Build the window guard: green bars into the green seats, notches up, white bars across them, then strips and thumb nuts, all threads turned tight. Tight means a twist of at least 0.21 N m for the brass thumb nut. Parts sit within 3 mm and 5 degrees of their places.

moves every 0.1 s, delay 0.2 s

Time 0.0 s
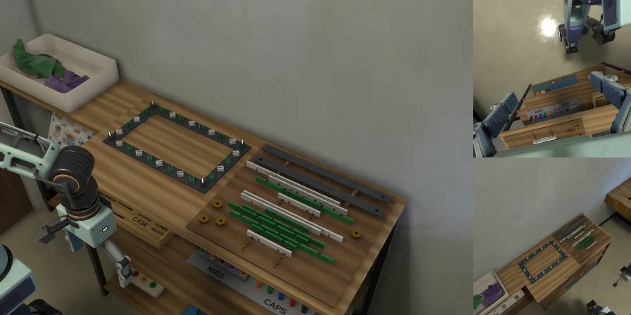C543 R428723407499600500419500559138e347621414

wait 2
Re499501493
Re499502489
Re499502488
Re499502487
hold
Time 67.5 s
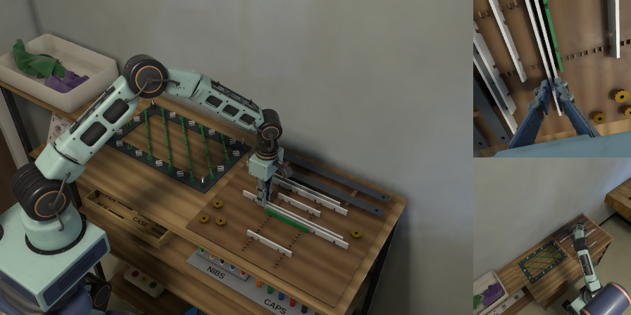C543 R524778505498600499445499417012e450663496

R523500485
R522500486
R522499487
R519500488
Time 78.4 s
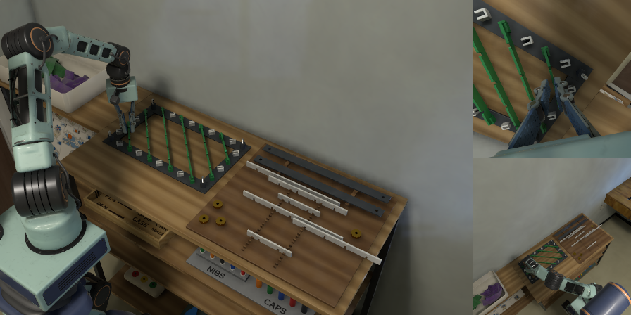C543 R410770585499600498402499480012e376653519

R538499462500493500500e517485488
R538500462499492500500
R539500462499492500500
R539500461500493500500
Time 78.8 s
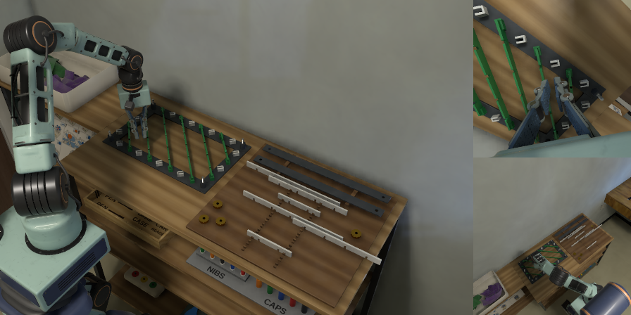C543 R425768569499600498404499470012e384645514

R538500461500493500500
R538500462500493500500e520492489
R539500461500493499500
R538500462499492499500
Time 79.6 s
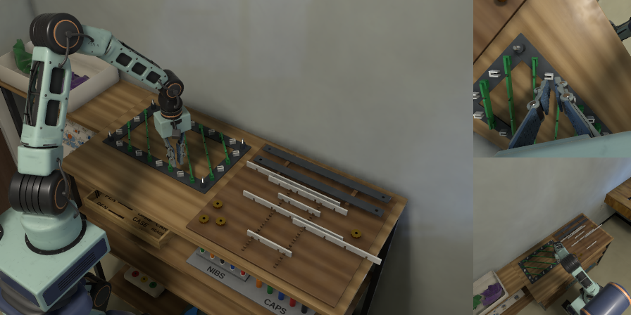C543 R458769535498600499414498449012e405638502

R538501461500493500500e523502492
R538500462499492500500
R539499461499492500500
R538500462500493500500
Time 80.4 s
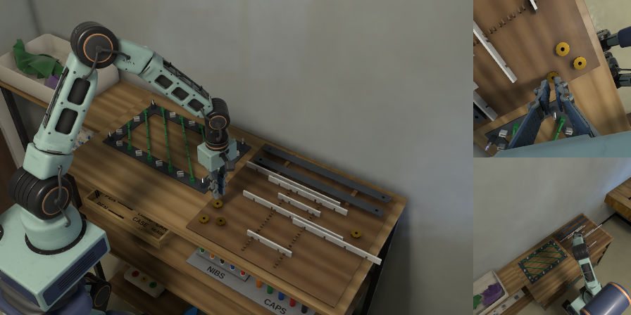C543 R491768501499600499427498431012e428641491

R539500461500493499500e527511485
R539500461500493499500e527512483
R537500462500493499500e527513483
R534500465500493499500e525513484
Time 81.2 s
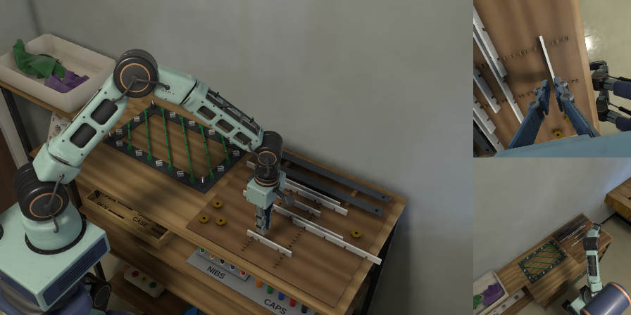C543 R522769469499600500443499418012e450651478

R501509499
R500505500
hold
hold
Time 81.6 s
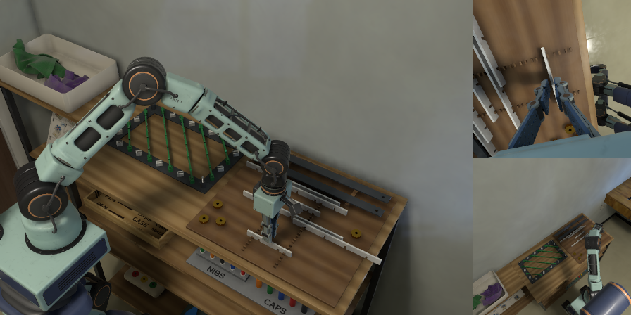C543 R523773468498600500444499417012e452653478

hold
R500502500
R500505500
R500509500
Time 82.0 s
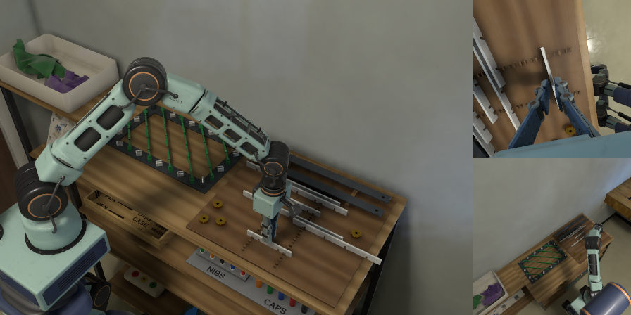C543 R523773468499600500444499417012e452653478

R500511500
R500510500
R500507501500500500488
R500504501
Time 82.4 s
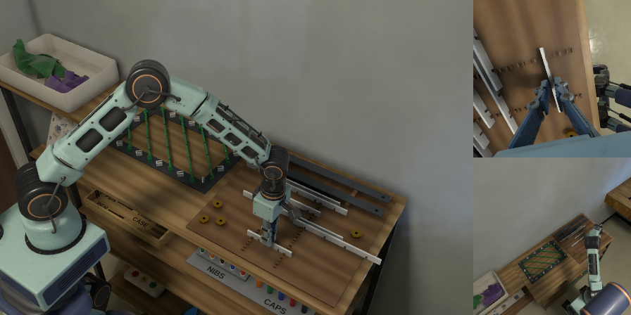C543 R523777468498600500444499417012e454655478

R500502500
hold
hold
hold
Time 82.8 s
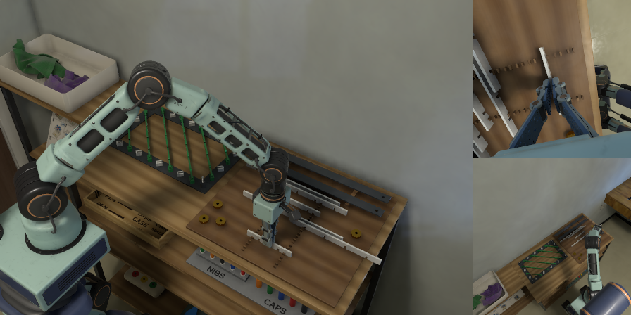C543 R523778468499600500444499417004e454656478

hold
R500496500
R500489500
R500478501
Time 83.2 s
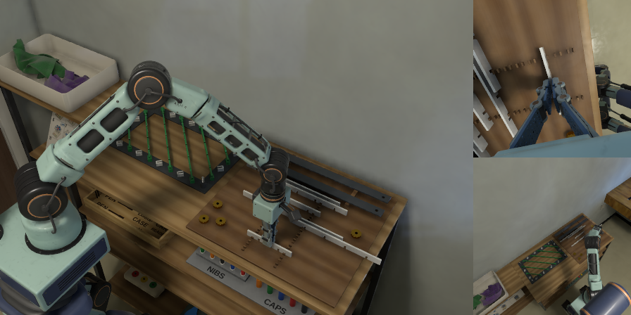C543 R523778468498600500444499417004e454656478

R498470504
R491474513500498500500e483485506
R483485524500496500500e481487512
R476494535500494500500
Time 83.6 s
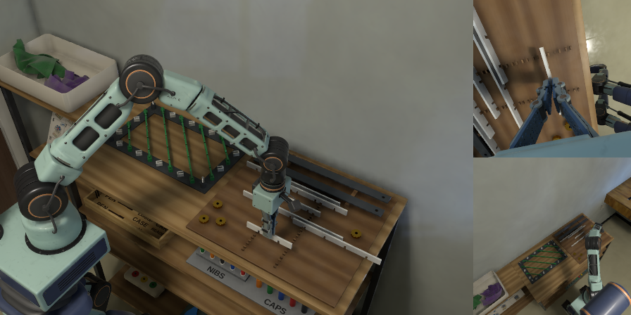C543 R521768470499600500445499416004e449650479

R471498543500493501500
R469499547500493501500
R469500546500493501500
R469500545500493501500e479494517
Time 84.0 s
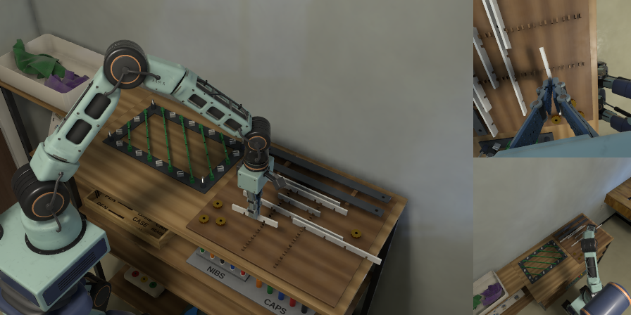C543 R510766488499600500454499411004e439645485

R469500547500493501500
R469500546500494501500
R469500546501493501500
R469499546501493500500
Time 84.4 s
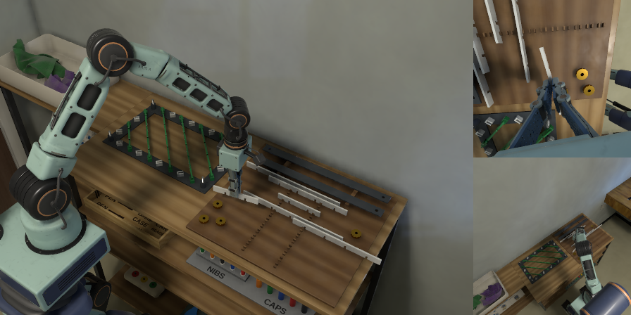C543 R497766508498600499463498407004e430642492

R469499547501493500500
R469500546500493501500e482502517
R469500546500493501500
R468500547501493501500
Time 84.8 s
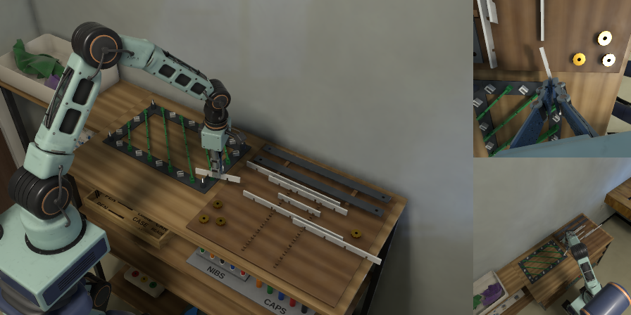C543 R483766528498600499473499404004e423642498

R469500546501493500500
R469499546501493500500
R468500546500493500500
R468500546500493501500e485510519
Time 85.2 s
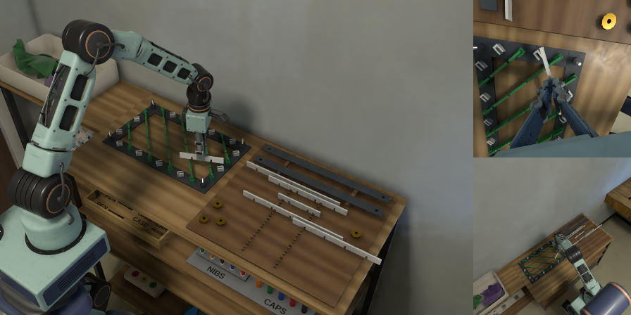C543 R470766549498600499484499401004e416644505

R469500546501493501500
R469500546501493501500
R470500545501493500500
R469499546501493500500
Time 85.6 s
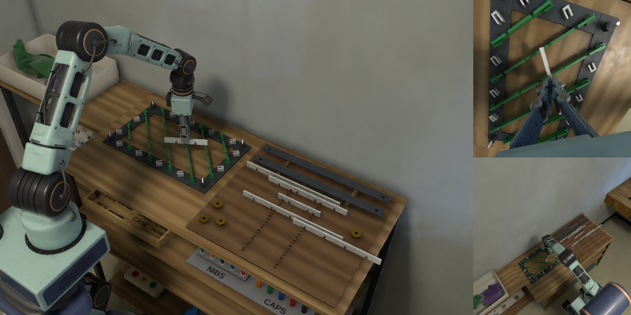C543 R457766569497600499494499400004e411649513

R468499546501493500500
R469500545501493501500e487522521
R469500546501493501500e488526522
R468500546501493500500
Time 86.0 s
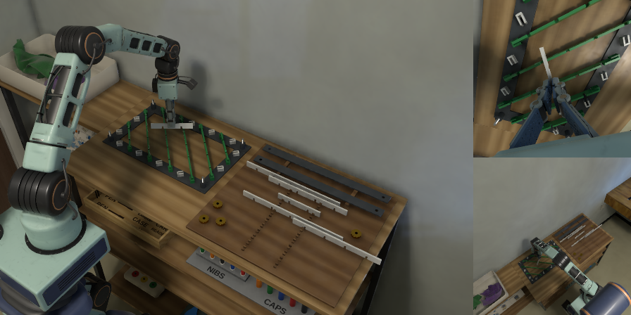C543 R443766589496600499505499400004e406657522

R469500544501493500500
R471500541501494500500
R478501534501495500500
R486506522501496501500
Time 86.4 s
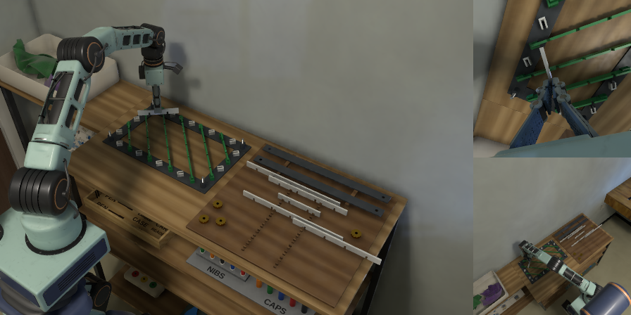C543 R430766608497600498515499401004e402671531

R494512510
R499513503
R500509501
R500506499
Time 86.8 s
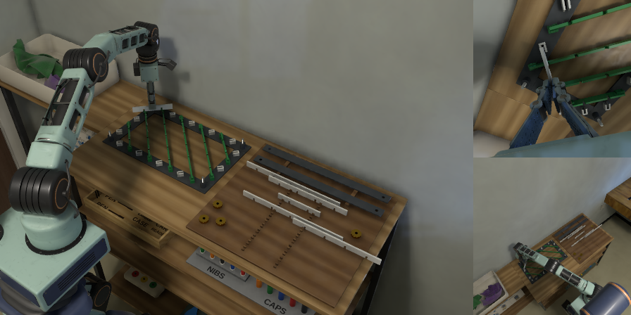C543 R427770615496600499518500402004e403679534

hold
hold
hold
hold
R501501501
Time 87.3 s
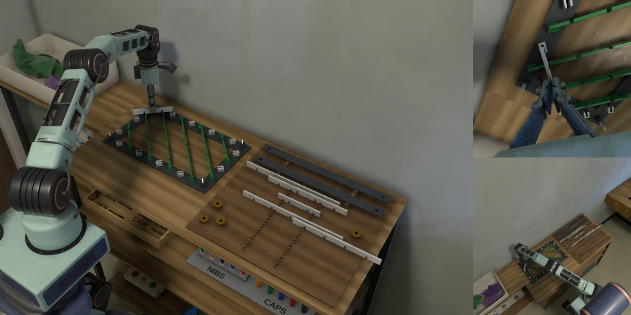C543 R427772615496600499518500402004e403679535

R502503501500500499500
R501505500
R500504500
R500504500
R500504500
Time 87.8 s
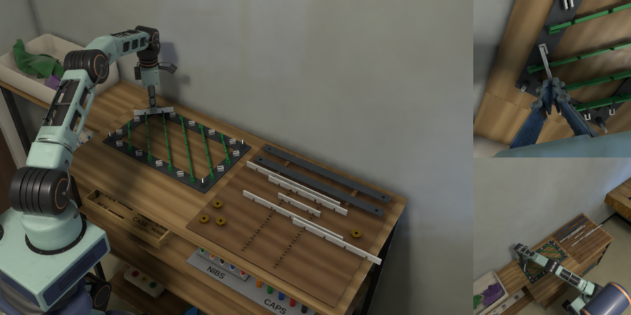C543 R427773615497600499518500402004e402680535

R500504500
R500503500500500501500
R501502500
R502502500499500501500
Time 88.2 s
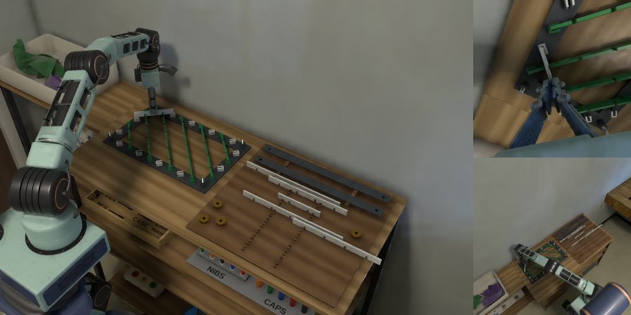C543 R427775615496600499518500402004e403681535

R501503500500500500500
R500505500500500499500
R499504500501500498500
R499504500500500498500
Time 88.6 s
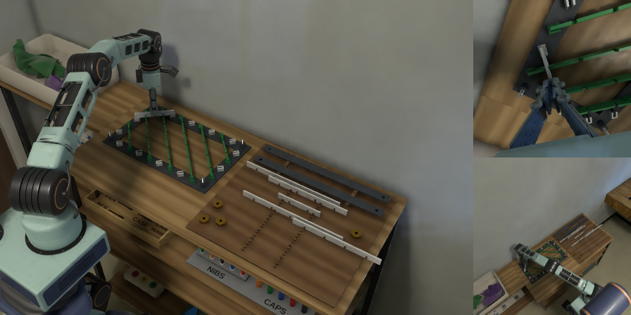C543 R427777615496600499518500402004e403682536

R499504500500500498500
R500505500500500498500
hold
hold
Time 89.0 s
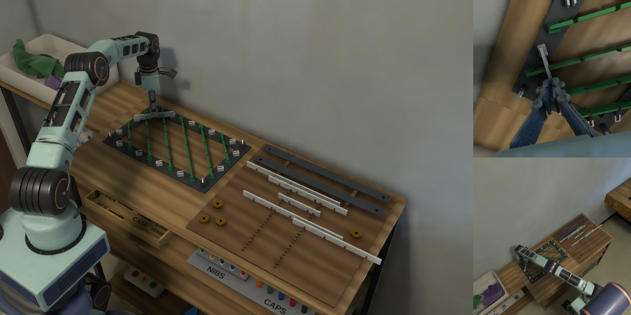C543 R427779615499600499518499402004e401682536

R500501500500500499510
R500501500500500499506
hold
hold
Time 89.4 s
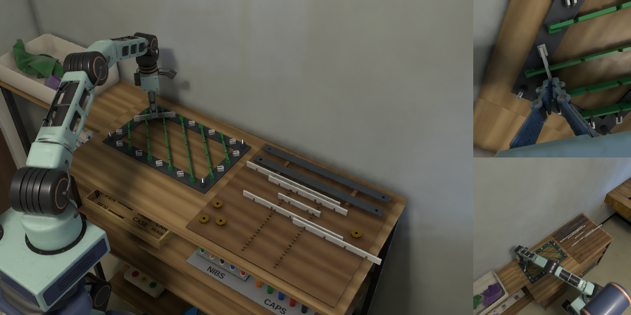C543 R427779615500600499518499402010e401682536

R500499500
R500495500
R500489500
R501480498
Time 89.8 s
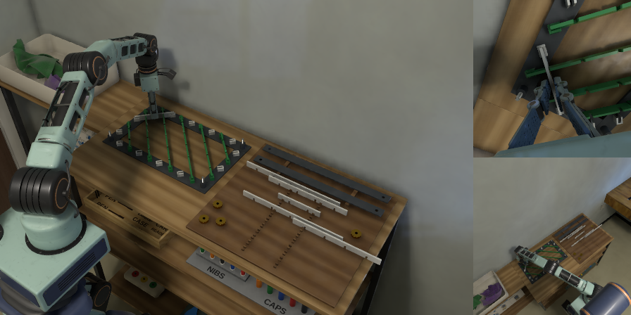C543 R427778615500600499518499402012e401682536

R505475495500501500500
R516480486500503500500
R527489476500505501500e506475488
R536495468500507501500
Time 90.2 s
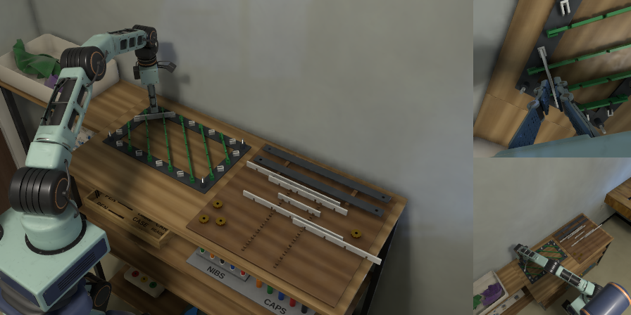C543 R430770612500600499517499401012e402675533

R539498466500507500500
R540500465500507500500
R541500464499507500500
R541500463499508500500
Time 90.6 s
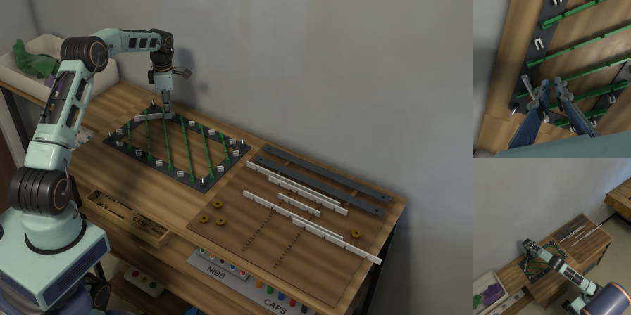C543 R446768597499600500506500400012e407664526

R540500464500508500500
R541500464500507499500e514490488
R540500465499507499500e514494490
R540500465499507500500e517496489
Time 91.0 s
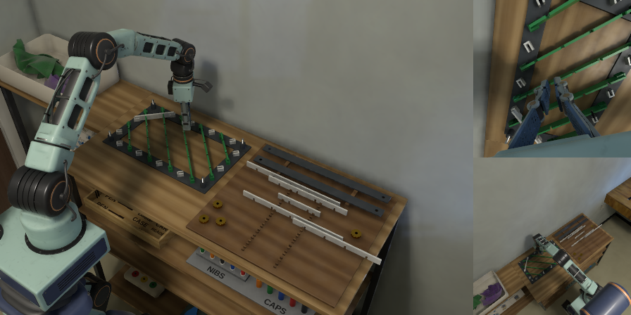C543 R464768581499600500495500400012e415659520

R541500463500507500500
R540500463500507500500
R539499465499508500500
R540500465499508500500
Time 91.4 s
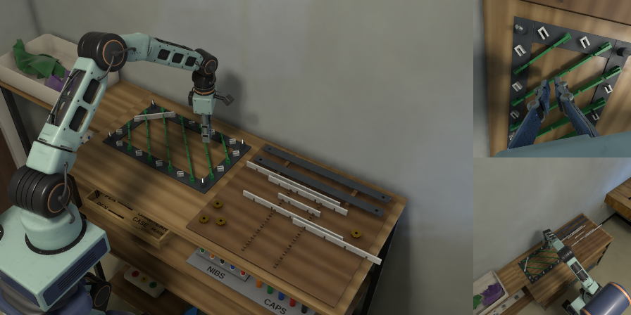C543 R481768565499600500484500401012e423657514

R541500464500507500500
R540500464500507500500e519504490
R540500464500507499500
R541500463499507499500
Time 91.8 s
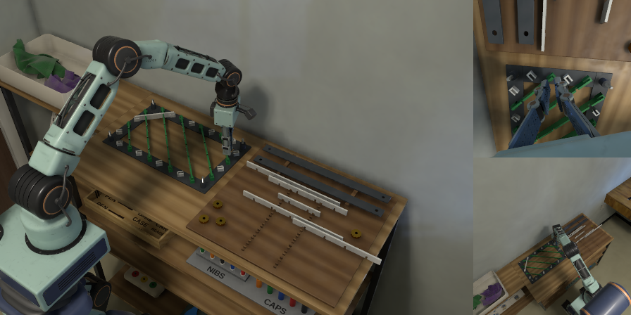C543 R498768549499600500473500404012e433658509

R541500463500508500500
R539501465500507500500
R539500465500507499500
R541500464499507499500e523515487
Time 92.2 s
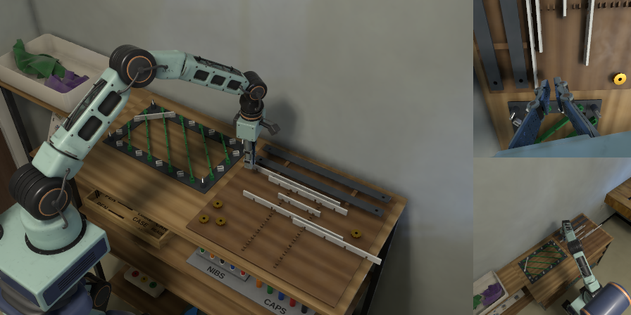C543 R516768533499600500462499407012e443661503

R541500464500507500500e524518487
R540500464500507500500
R539500464500507500500
R538500466500507500500
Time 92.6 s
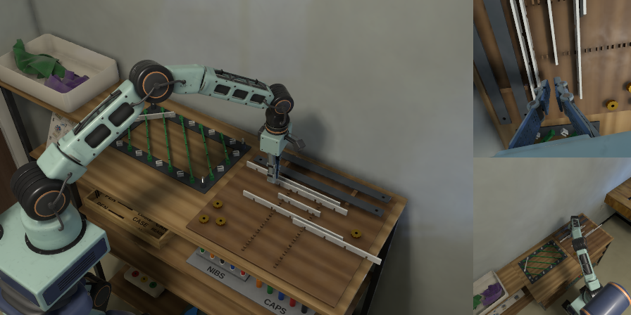C543 R533768517499600500452499412012e454669496

R532501471500506499500
R522505480500504499500
R512509490500503499500
R505510497
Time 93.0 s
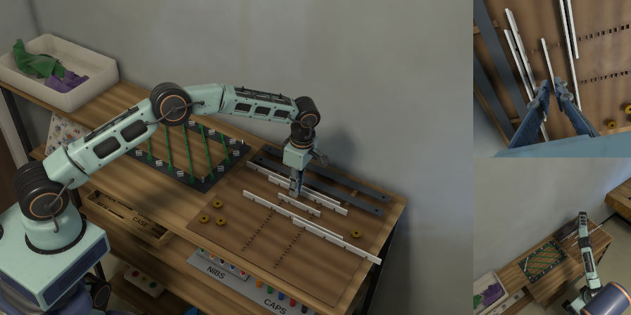C543 R547769504499600500445499417012e464679488

R502509499
R500506500
hold
hold
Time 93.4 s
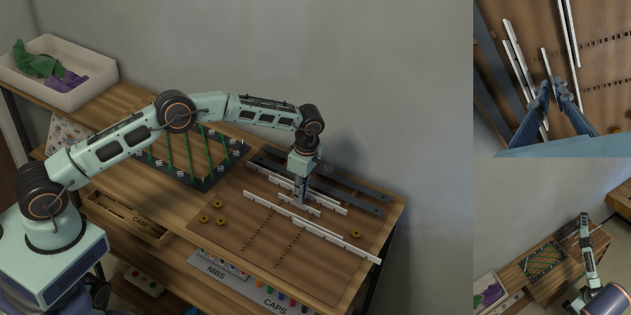C543 R548773503499600500444499417012e465681488

hold
R500503500
R500506500
R500509500
R500510500
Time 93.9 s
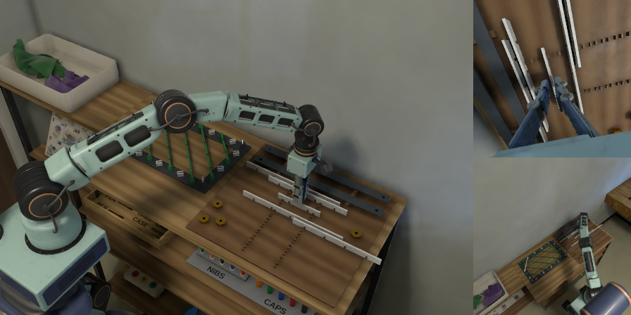C543 R548774504499600500444500417012e465681488

R500509500
R500507500500499500488
R500504500
R500502500500500500500
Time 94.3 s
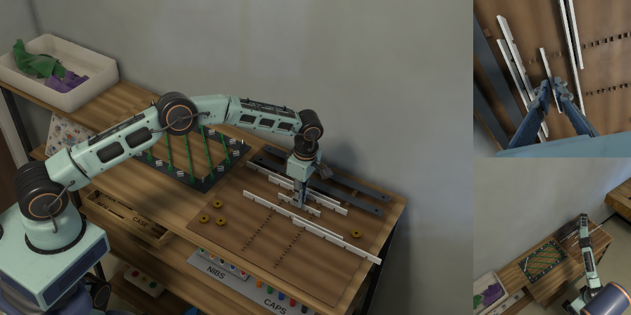C543 R548778504499600500444499417012e466683488

hold
hold
hold
hold
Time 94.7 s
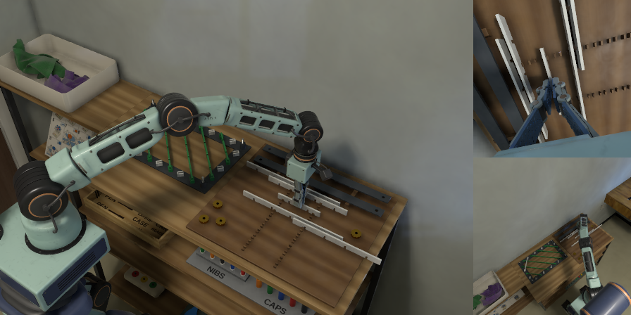C543 R548778504499600500444499417004e466683488

R500496500
R499490500
R499479501
R497471502500499500500
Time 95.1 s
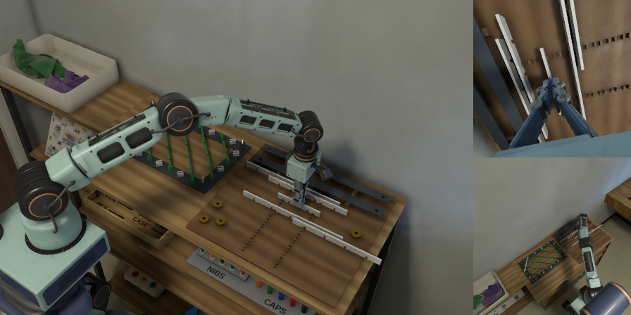C543 R548776503499600500444499417004e465682488

R489474506500497500500
R478484511500494501500e482476511
R465492518499490501500
R457497521499487501500
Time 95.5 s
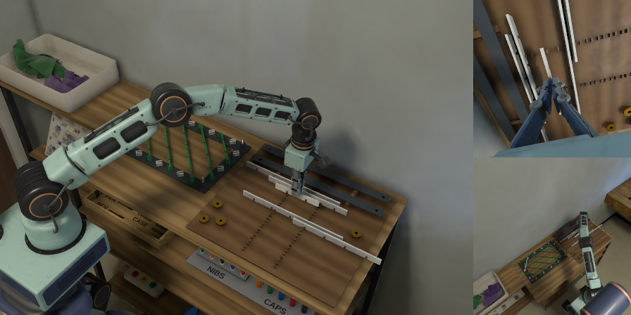C543 R543767506499600500448500414004e460673490

R453499523500486501500
R452500523500486501500
R452500524500486501500
R451500525500486501500e471478509
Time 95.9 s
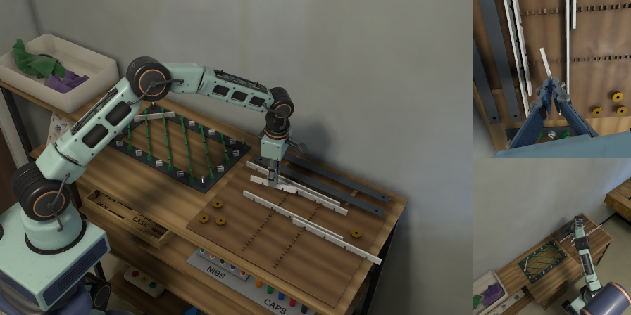C543 R524766516499600500467499406004e447659495

R453499523500487501500e472482509
R453499523500487502500
R453499523500486502500
R452500525500486501500
